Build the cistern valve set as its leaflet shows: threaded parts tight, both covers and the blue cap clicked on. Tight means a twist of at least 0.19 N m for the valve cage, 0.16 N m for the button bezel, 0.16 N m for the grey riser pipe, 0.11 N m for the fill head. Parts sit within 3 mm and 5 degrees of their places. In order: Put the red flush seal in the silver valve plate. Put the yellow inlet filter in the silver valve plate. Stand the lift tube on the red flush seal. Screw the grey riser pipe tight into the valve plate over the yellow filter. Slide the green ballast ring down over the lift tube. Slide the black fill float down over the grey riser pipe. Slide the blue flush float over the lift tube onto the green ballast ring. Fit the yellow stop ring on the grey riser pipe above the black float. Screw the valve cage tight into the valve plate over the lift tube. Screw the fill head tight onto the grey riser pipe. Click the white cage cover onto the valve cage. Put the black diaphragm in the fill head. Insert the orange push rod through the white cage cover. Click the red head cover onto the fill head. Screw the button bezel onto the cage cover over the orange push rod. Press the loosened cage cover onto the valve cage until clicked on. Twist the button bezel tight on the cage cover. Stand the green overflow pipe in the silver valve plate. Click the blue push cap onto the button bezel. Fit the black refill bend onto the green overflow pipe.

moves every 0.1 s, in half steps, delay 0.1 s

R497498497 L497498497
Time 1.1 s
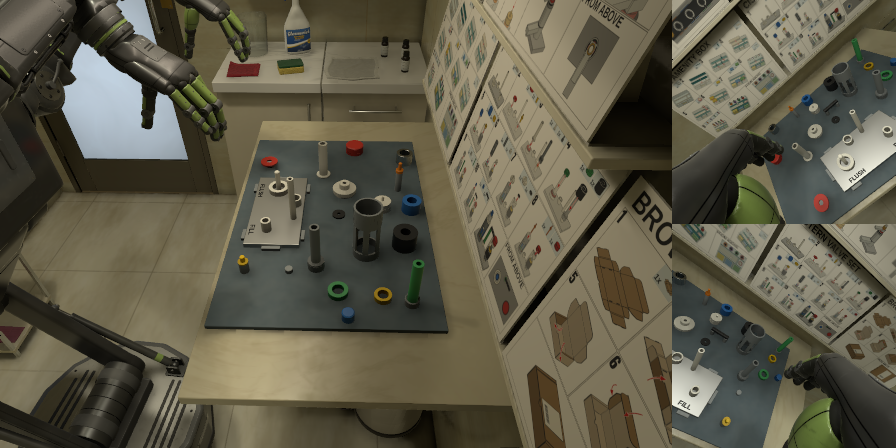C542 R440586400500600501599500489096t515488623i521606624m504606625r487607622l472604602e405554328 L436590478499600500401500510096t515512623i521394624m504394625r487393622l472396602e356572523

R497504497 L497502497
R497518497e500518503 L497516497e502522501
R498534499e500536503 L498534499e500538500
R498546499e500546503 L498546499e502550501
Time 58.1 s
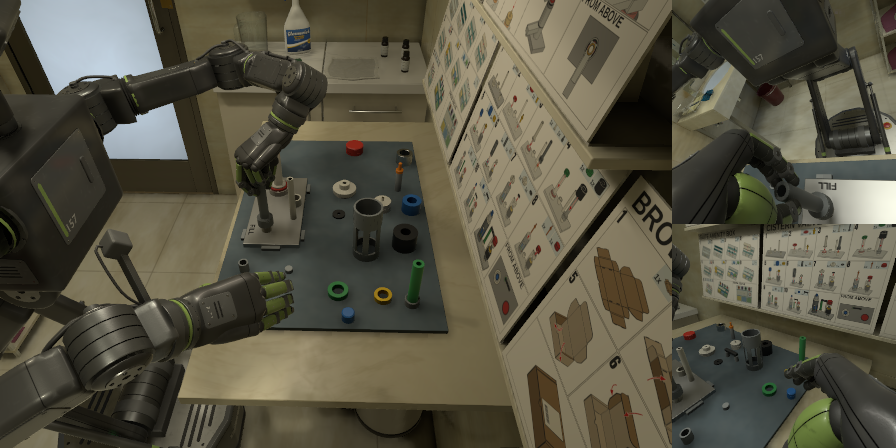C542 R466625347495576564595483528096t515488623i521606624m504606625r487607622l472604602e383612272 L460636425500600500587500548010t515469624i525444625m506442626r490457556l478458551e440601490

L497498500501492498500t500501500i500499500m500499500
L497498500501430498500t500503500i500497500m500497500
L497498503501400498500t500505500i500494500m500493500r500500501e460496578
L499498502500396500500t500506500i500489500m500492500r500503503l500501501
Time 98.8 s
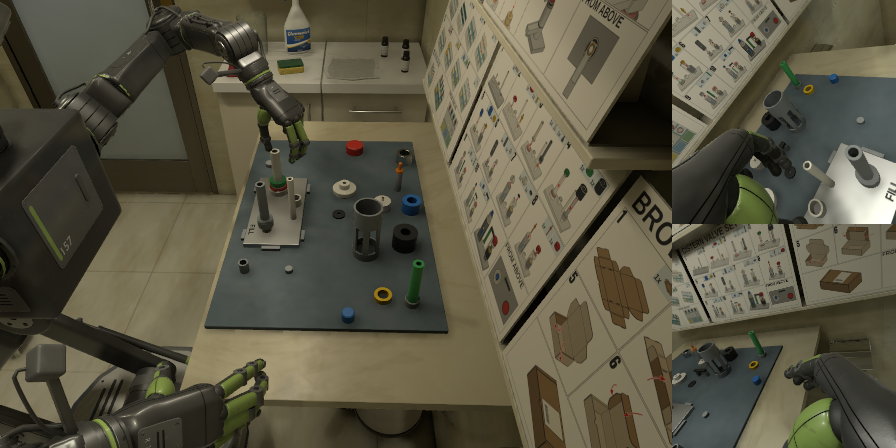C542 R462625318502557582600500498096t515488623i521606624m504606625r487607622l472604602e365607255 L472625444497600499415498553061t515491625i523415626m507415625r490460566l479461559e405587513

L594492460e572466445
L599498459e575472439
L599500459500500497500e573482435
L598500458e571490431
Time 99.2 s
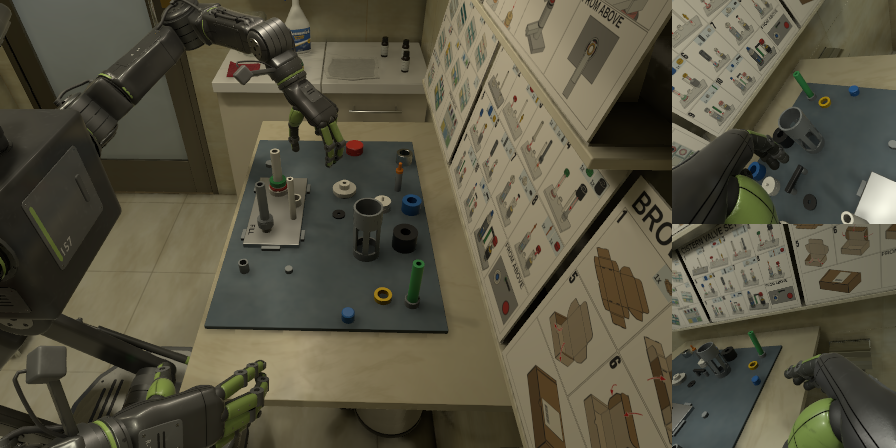C542 R462625317502557582600500498096t515488623i521606624m504606625r487607622l472604602e365607255 L493624434497600500415497553072t514496624i523410626m507410625r490460566l479461559e422581499

L597506460501500496500
L595514461
L591532463
L584548465
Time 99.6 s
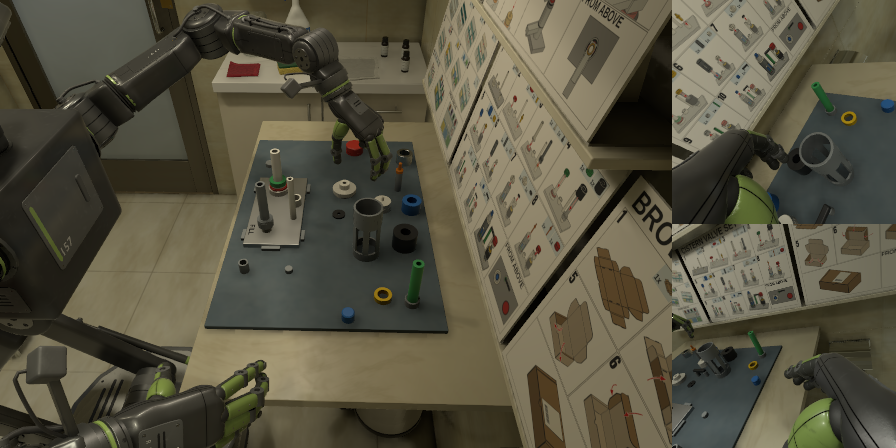C542 R462625317502557582600500498096t515488623i521606624m504606625r487607622l472604602e365607255 L511626426498600500415498553072t514497624i523410626m507410625r490460566l479461559e433582487

L575564471501500496500e548538434
L564576477e541542440
L553578481
L543572485
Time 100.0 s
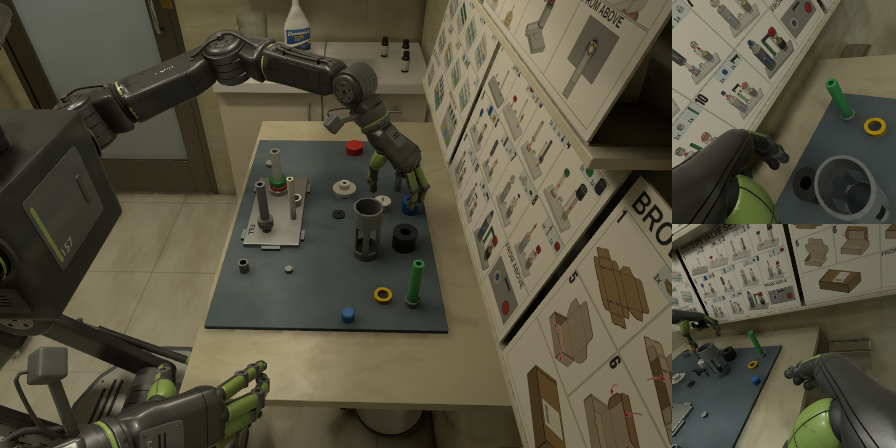C542 R462625317501557582600500498096t515488623i521606624m504606625r487607622l472604602e365607255 L530642418498600501416498554072t514497624i523410626m507410625r490460566l479461559e446593469

L525556492
L510538498
L502518501
hold
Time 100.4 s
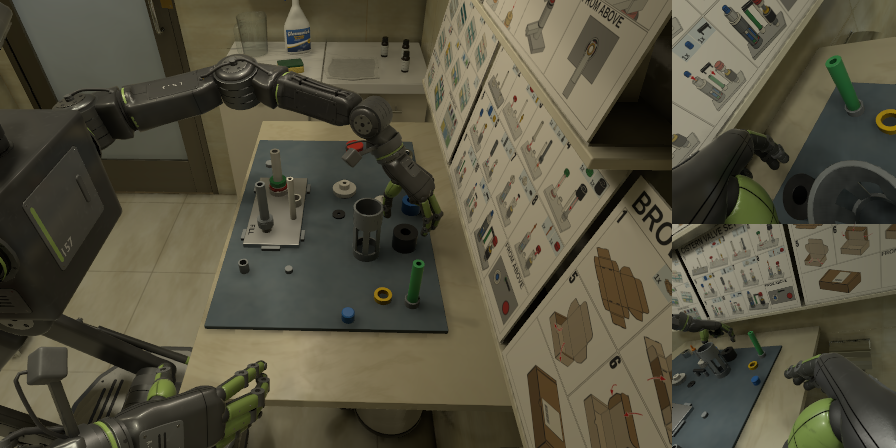C542 R462625317501557582600500498096t515488623i521606624m504606625r487607622l472604602e365607255 L535653416499600501416499554072t514497624i523410626m507410625r490460566l479461559e449600465

L497498503501500498500
hold
L497500503t501495500i500503500m500505500
L497506503
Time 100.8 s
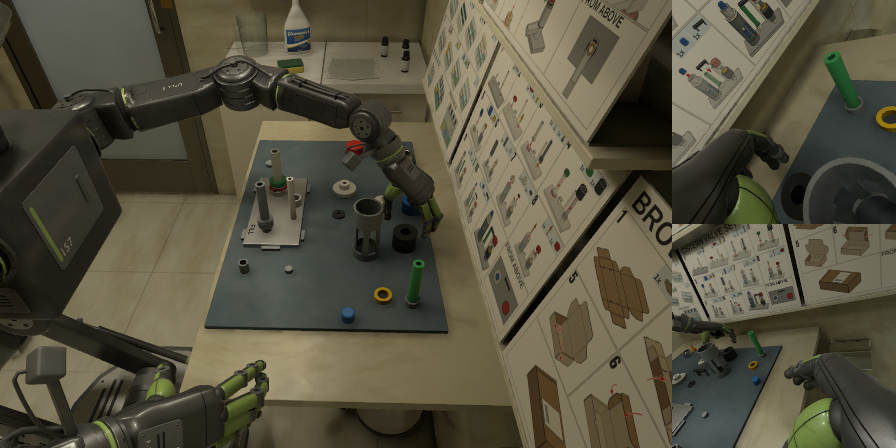C542 R462625317501557582600500498096t515488623i521606624m504606625r487607622l472604602e365607255 L535653416500600501416499554072t514496624i523410626m507410625r490460566l479461559e449599466

L497514500m500505500
L497522500t500496500i500503500m500505500
L497526500t500496500m500505500
L497522503t500496500i500503500m500505500
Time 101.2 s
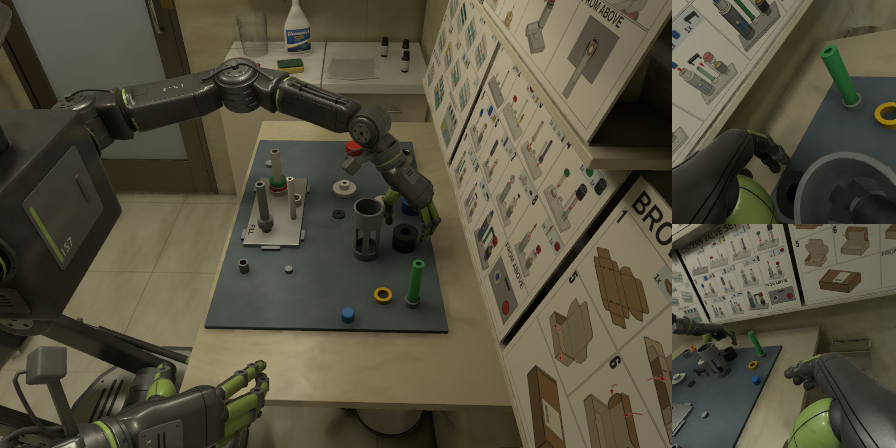C542 R462625317501557582600500498096t515488623i521606624m504606625r487607622l472604602e365607255 L535657416500600501416499554061t515491624i523414626m507416625r490460566l479461559e449602466

L497514503t500496500i500503500m500505500
Lt500496500i500503500m500505500
L499500502t500496500i500504500m500505500
Lt500496500m500505500
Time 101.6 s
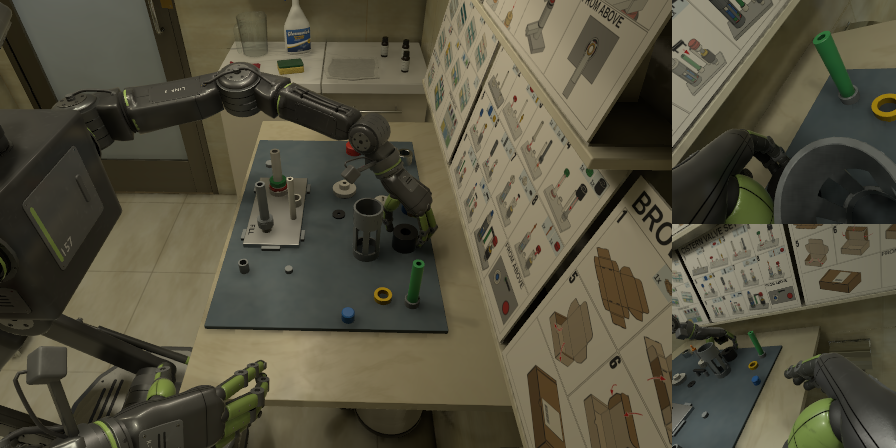C542 R462625317501557582600500498096t515488623i521606624m504606625r487607622l472604602e365607255 L535660416500600501416499554051t515486624i523417626m507422625r490460566l479461559e449603466

Lt500496500i500504500m500505500
Lt500501500i500505500m499500500
Li500505500
Li500506500
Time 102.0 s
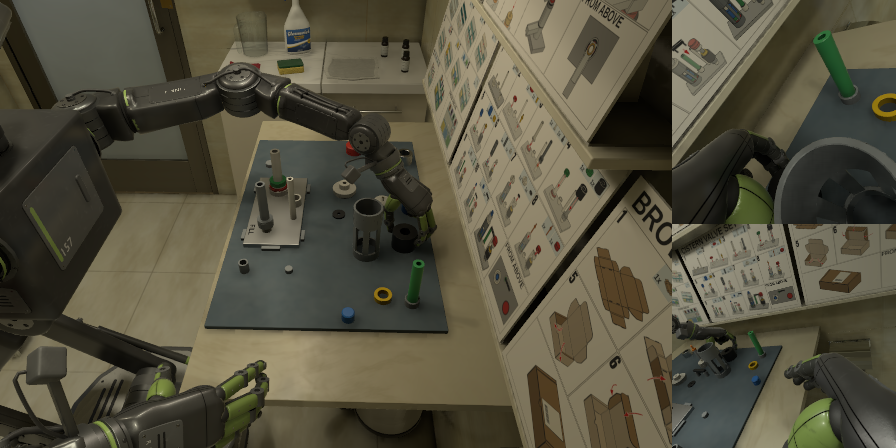C542 R462625317501557582600500498096t515488623i521606624m504606625r487607622l472604602e365607255 L535660416500600501416499554047t515486625i523423626m506424626r490460566l479461559e449603466

Lt500497499i500501499m500502499
Lt500490499i500503499m500505499r500500498l500500499
Lt501484498i500505499m500507498r500500497l501500497
L496496502t501484498i500507499m500507498
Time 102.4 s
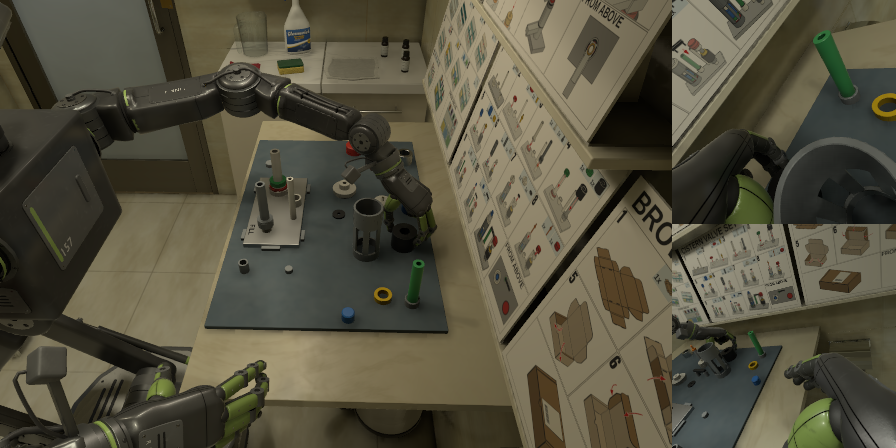C542 R462625317501557582600500498096t515488623i521606624m504606625r487607622l472604602e365607255 L535660416500600501416499554044t515484624i524423625m506426625r490460565l479461558e449603466

Li499508499m500508498r500500497
Lr500500497l501500498
Ll500500498
Lr500500497l500500498
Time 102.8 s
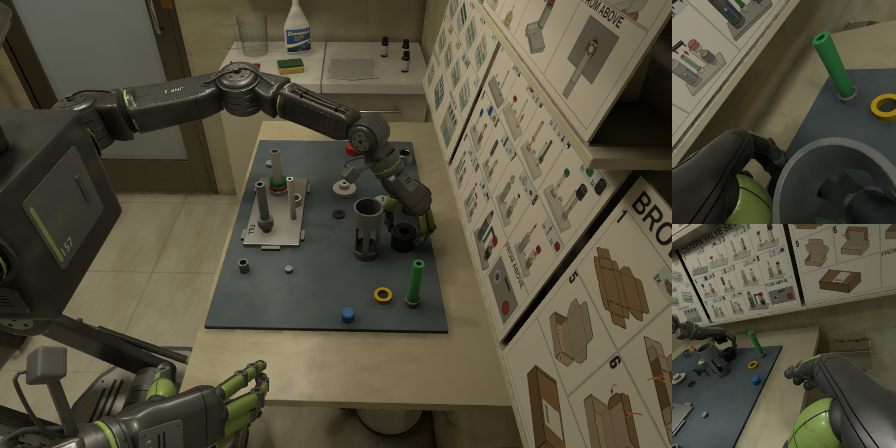C542 R462625317501557582600500498096t515488623i521606624m504606625r487607622l472604602e365607255 L535660416500600501416499554044t515484624i524424625m506426625r490460562l479461556e449603466

Lr500500497l500500498
L497488503
L497468503r500499497l500499498e500482497
L497442500e497466495
L497416500500504500500
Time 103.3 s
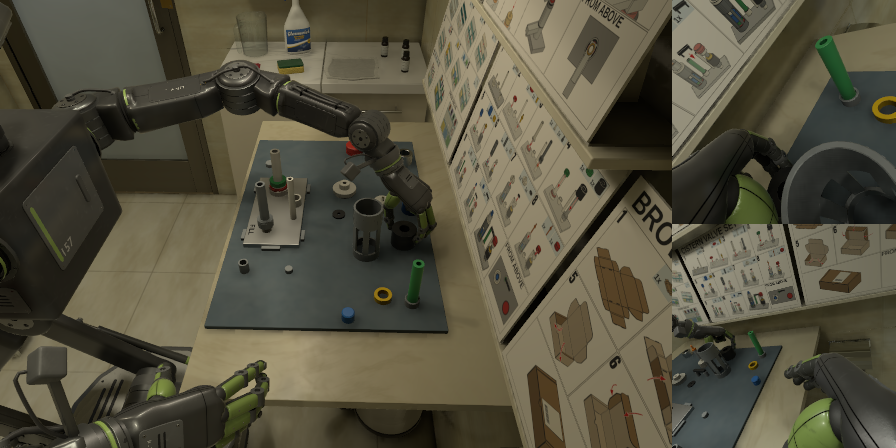C542 R462625317501557582600500498096t515488623i521606624m504606625r487607622l472604602e365607255 L535656416500600501416499554044t515484624i523424625m506426625r490460558l479460553e448599466

L496400502500506500500r500499499l500499499
L494394501500504500500
L482396503500504500500
L461404507500506500500r499499499l500499499e478448521
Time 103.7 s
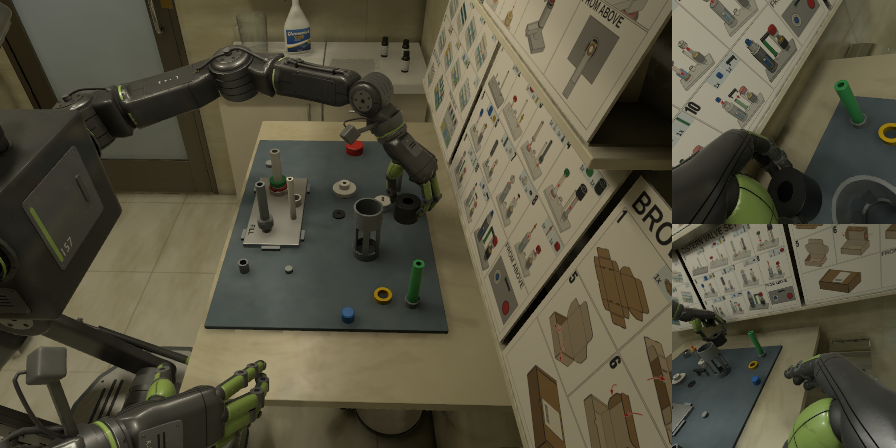C542 R462625317501557582600500498096t515488623i521606624m504606625r487607622l472604602e365607255 L534637416500600501417499556044t515484624i523424625m506426625r490459557l478459552e448593464

L437424511500506500500e465448549
L413450512500504500500e455458572
L399474514500504500500e449470582
L395492516499504502500e446480580
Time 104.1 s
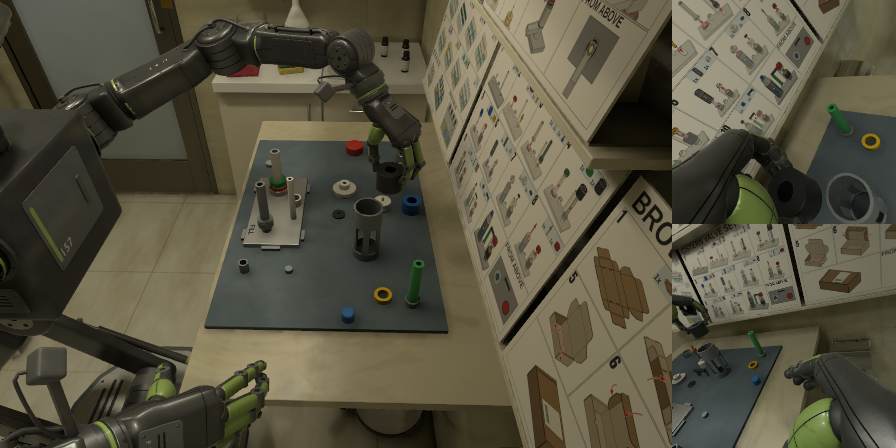C542 R462625317501557582600500498096t515488623i521606624m504606625r487607622l472604602e365607255 L519620418501600502419499559044t515484624i523424625m506426625r490458556l478458551e437581479

L393500514499506502500e444486573
L392502513e444492566
L393500514499504502500e445496561
L393498514499506502500e445498556
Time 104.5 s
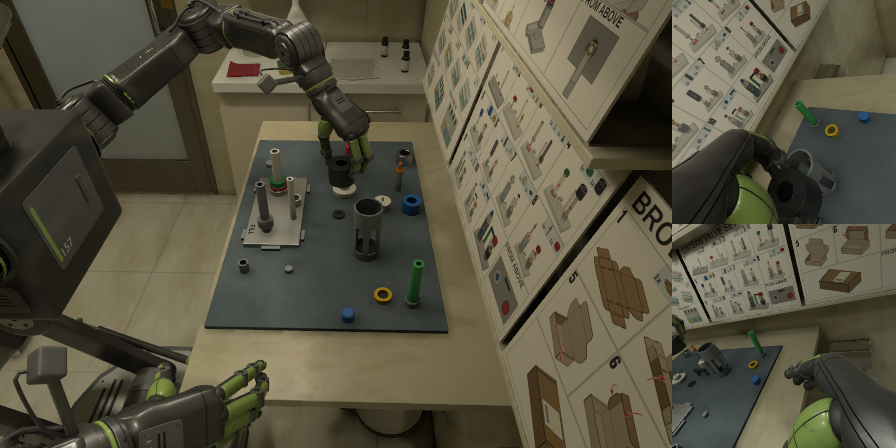C542 R462625317501557582600500498096t515488623i521606624m504606625r487607622l472604602e365607255 L496620421501600502421500562044t515484624i523424625m506426625r490458556l478458551e425578495

L392500516500506503500
L391500515500506503500
L398500512
L409502511499504502500e453510536
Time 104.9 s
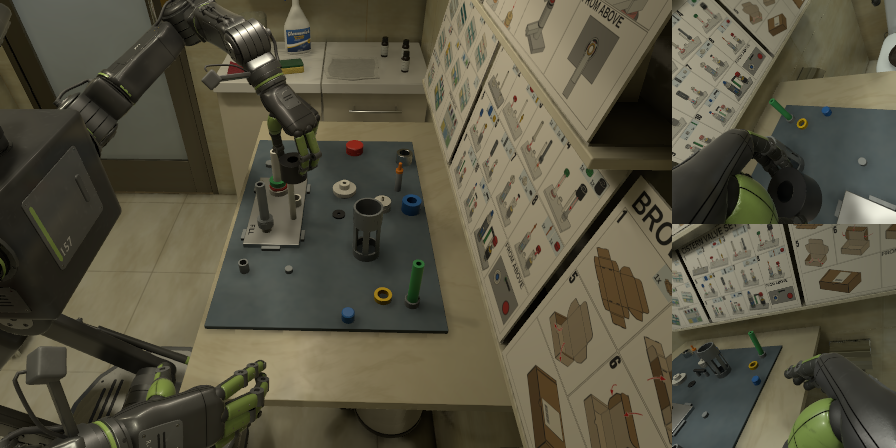C542 R462625317501557582600500498096t515488623i521606624m504606625r487607622l472604602e365607255 L473620424501600501424500565044t515484624i523424625m506426625r490458556l478458551e413580505

L431510509500504503500e463508527
L462522505
L485522503502502501500
hold
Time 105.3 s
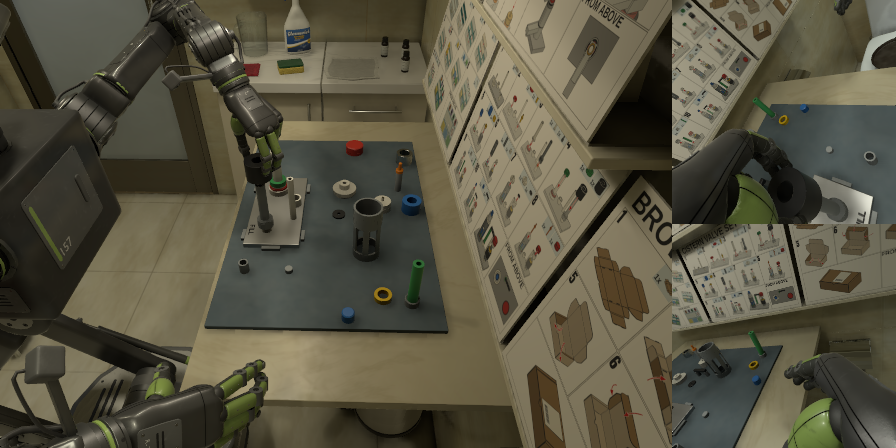C542 R462625317502557582600500498096t515488623i521606624m504606625r487607622l472604602e365607255 L461623425501600502425499566044t515484624i523424625m506426625r490458556l478458551e408582509

hold
hold
hold
hold
hold
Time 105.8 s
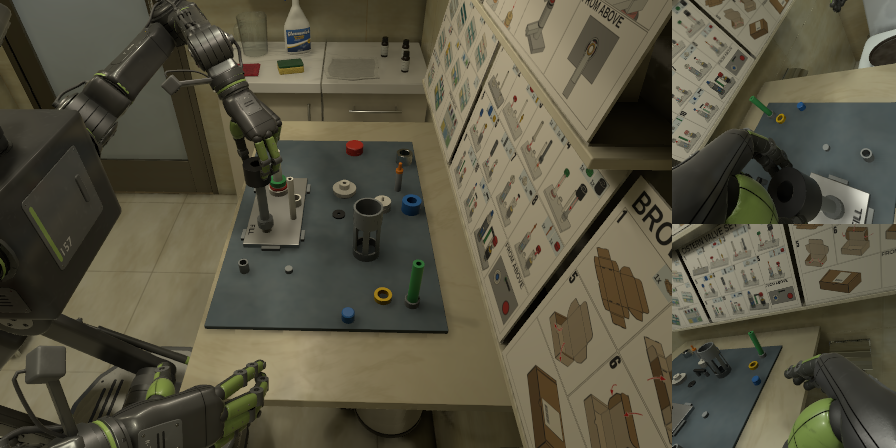C542 R462625317501557582600500498096t515488623i521606624m504606625r487607622l472604602e365607255 L461624425501600502425499567044t515484624i523424625m506426625r490458556l478458551e408582509

L502500501
hold
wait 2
L500504500
L501506498
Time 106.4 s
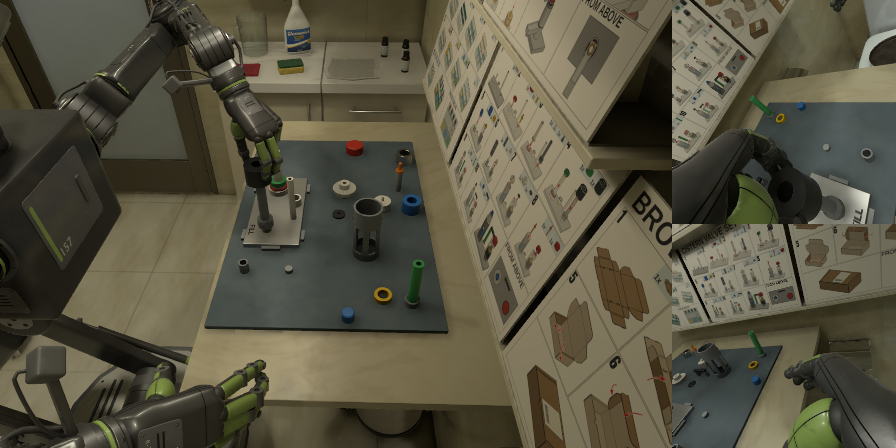C542 R462625317501557582600500498096t515488623i521606624m504606625r487607622l472604602e365607255 L461624425501600502425499567044t515484624i523424625m506426625r490458556l478458551e408582509

L501504498
hold
hold
L499500502
L499502502
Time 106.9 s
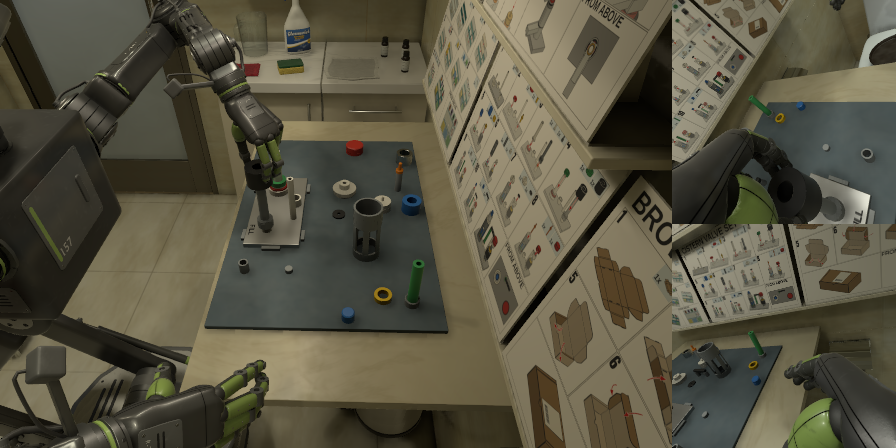C542 R462625317501557582600500498096t515488623i521606624m504606625r487607622l472604602e365607255 L461625425501600502425499567044t515484624i523424625m506426625r490458556l478458551e409582509

L499508502
L499510502
L500506503
hold
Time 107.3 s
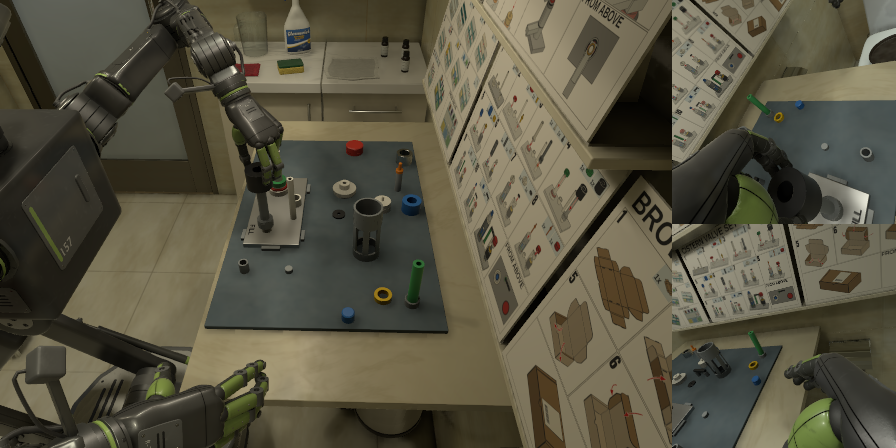C542 R462625317501557582600500498096t515488623i521606624m504606625r487607622l472604602e365607255 L461627425501600502425499567044t515484624i523424625m506426625r490458556l478458551e409583509

L499500502
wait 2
L499498502
L499506502
L499522502t502485498r500499500
L499540502
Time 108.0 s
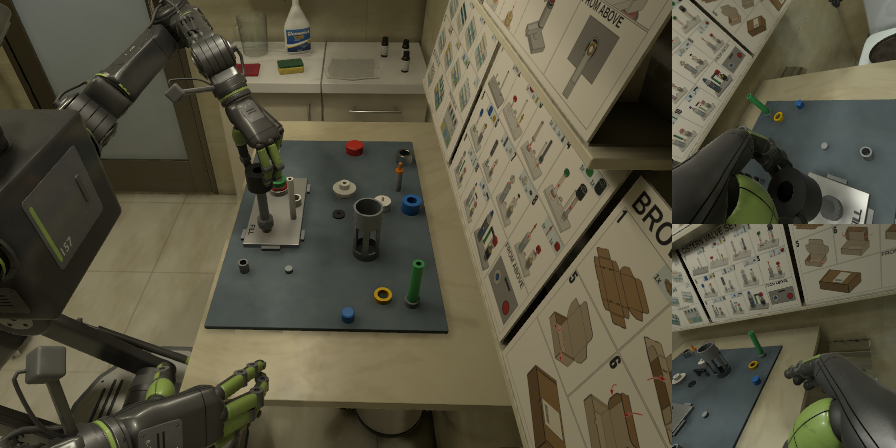C542 R462625317501557582600500498096t515488623i521606624m504606625r487607622l472604602e365607255 L461628425501600502425499567044t515484624i523424625m506426625r490458556l478458551e409584509

L499556502
L499562502e506514502
L499564502e507514501
L499554502e507520503
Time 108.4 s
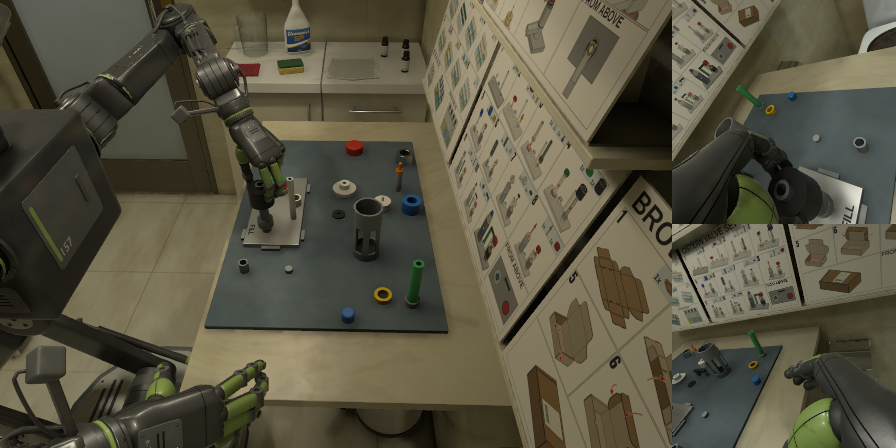C542 R462625317502557582600500498096t515488623i521606624m504606625r487607622l472604602e365607255 L461641425501600502426499567044t516484624i523424625m506427625r490457556l478458551e411588510

L499538502e507516501
L499520502
hold
L499500502
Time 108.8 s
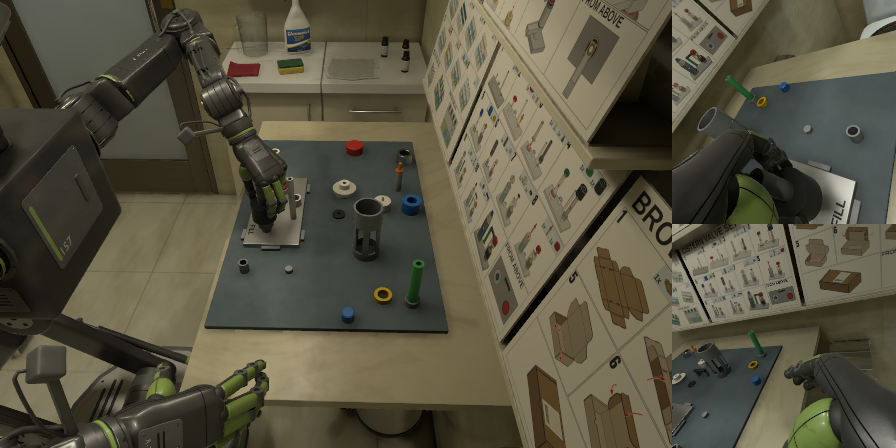C542 R462625317501557582600500498096t515488623i521606624m504606625r487607622l472604602e365607255 L461648425501600502426499567044t516484624i523424625m506427625r490457556l478458551e412590510

hold
hold
L500500503500498500500t500492499i500504500m500504499
Lt499500500i500501500m500501500
L500498500t500502500i500498500m500498500
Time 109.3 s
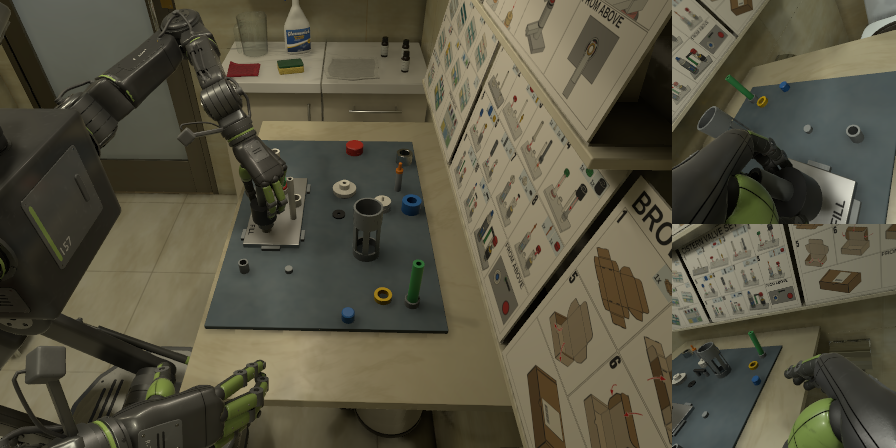C542 R462625317502557582600500498096t515488623i521606624m504606625r487607622l472604602e365607255 L461648425501600502425499566045t516485624i524424626m506426625r490457556l478458551e412590510

L500494500t500504500i500496500m500496500
L499478502500502500500t500509500i500489500m500488500r500501502l500501501
L499458502i500491500m500489500r500503503l501503503
L499430502t499505500i500495500r500502506l500502504
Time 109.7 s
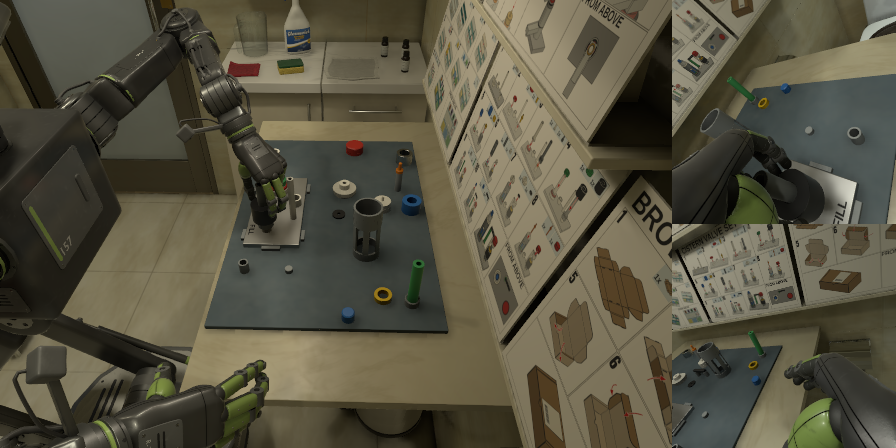C542 R462625317501557582600500498096t515488623i521606624m504606625r487607622l472604602e365607255 L461644425501600502426499567062t516492625i524415626m506416625r490458557l478459552e411588510

L503410503500498500500r500501504l501502506
L518414507499486502500t499499500r500500503
L538434510499472502500r500500502l501500504e505462481
L560468515500466500500r500500502e514468476
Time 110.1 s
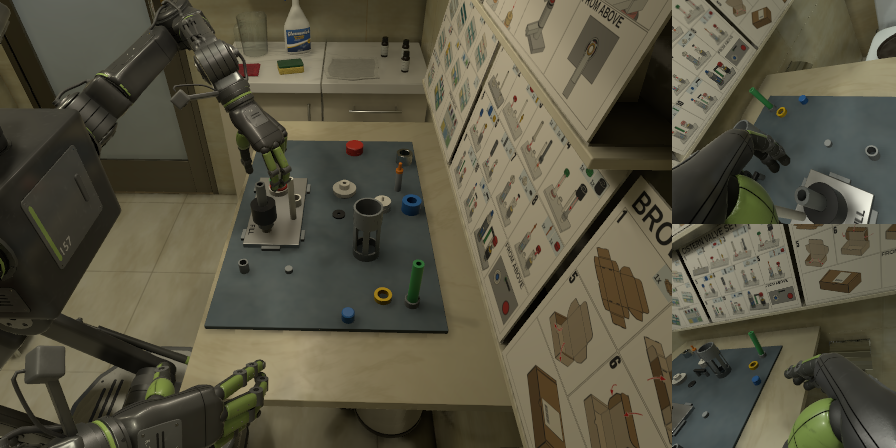C542 R462625317502557582600500498096t515488623i521606624m504606625r487607622l472604602e365607255 L465627426500600502419499558064t515493624i524414626m506414625r490460562l479461558e410582508

L576496520500464500500r500500502e526482474
L582512522500462500500r500500502l500500501e531490474
L582518522500462500500r500500502e534490471
L579524523500464500500r500500502
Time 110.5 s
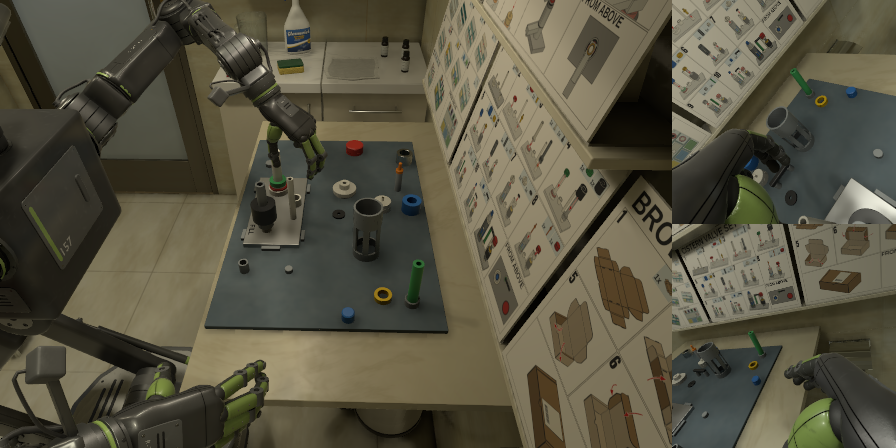C542 R462625317501557582600500498096t515488623i521606624m504606625r487607622l472604602e365607255 L483628430499600501406498533064t515493625i524414626m506414625r490460565l478461559e416578502

L579526523501464498500
L578528522501462498500
L578530522500462497500
L578532522500464497500e541502459
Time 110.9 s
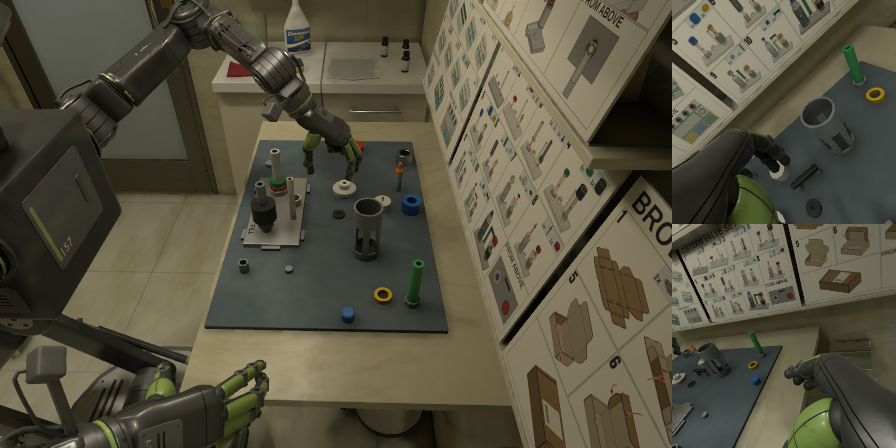C542 R462625317502557582600500498096t515488623i521606624m504606625r487607622l472604602e365607255 L500634435499600501400499506064t515493625i524414626m506414625r490460566l478461559e425579494

L576532520501464498500
L576532520501462498500
L576532523501462498500
L576532523500464497500
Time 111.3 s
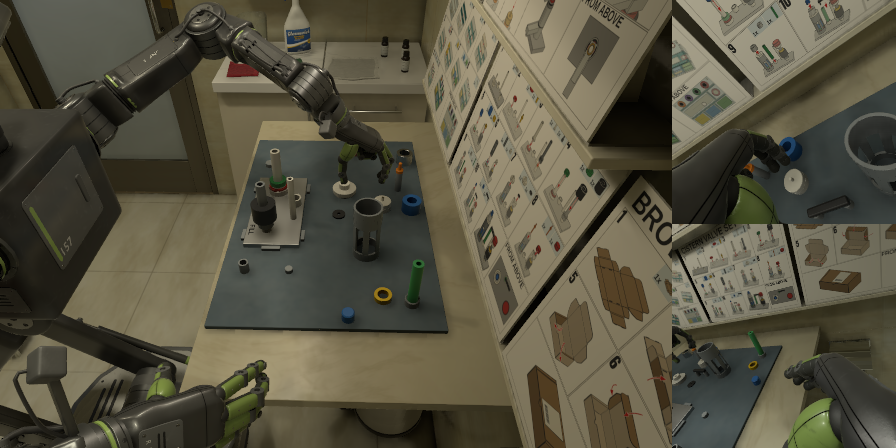C542 R462625317501557582600500498096t515488623i521606624m504606625r487607622l472604602e365607255 L517641439499600501402499478064t515493625i524414626m506414625r490460566l478461559e435582484

L576532523500464497500e546526437
L576532523501464498500e546530427
L573530521501464498500
L566530517501466498500
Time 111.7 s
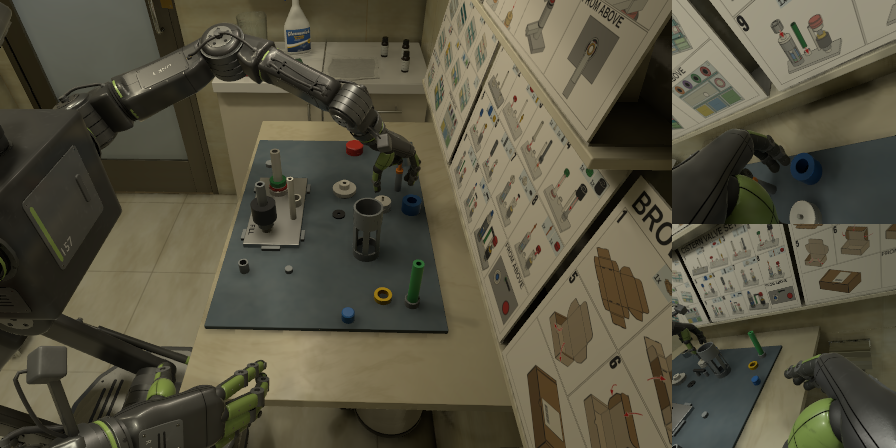C542 R462625317501557582600500498096t515488623i521606624m504606625r487607622l472604602e365607255 L534648443498600501412499453064t515493625i524414626m506414625r490460566l478461559e445589468

L553532514500472497500
L531530509500480497500
L511524506501486498500
L500512503
